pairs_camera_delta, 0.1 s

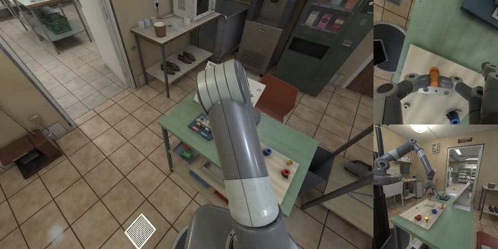R 265 140 923, 1 61 79, 34 -75 57, 11, tips 0 -21 158, 30 104 172, 0 14 160, -30 105 172. Base. Camera 877, 0 -63 -78

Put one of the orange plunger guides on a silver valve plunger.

position x=+0 y=-2 z=-2 rotation rx=-0.1 ry=+0.0 rz=+0.0 grip=-11 thumb thumb_x=+0 thumb_y=+5 thumb_z=-2 index index_x=+0 index_y=-5 index_z=+2 middle middle_x=+0 middle_y=-8 middle_z=-4 ring ring_x=+0 ring_y=-1 ring_z=+1 | base forward=+0 left=+0 turn_left=+0.0
